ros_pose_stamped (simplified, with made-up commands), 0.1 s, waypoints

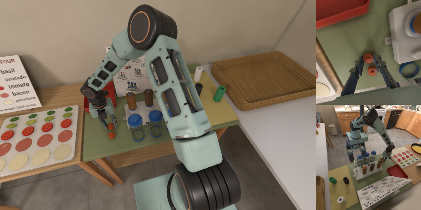R 455 255 24, -1 0 -100, -1 -100 0, 35. Base. Head -15 52. Camera -7 115 715, 60 -16 -78, -26 -96 0
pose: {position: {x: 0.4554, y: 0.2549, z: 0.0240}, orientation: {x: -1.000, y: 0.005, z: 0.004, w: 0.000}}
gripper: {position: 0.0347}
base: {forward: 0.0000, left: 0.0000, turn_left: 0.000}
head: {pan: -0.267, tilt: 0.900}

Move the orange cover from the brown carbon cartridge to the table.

pose: {position: {x: 0.4557, y: 0.2551, z: 0.0246}, orientation: {x: -1.000, y: 0.005, z: 0.005, w: -0.001}}
gripper: {position: 0.0489}
base: {forward: -0.0002, left: 0.0002, turn_left: 0.000}
head: {pan: -0.266, tilt: 0.899}
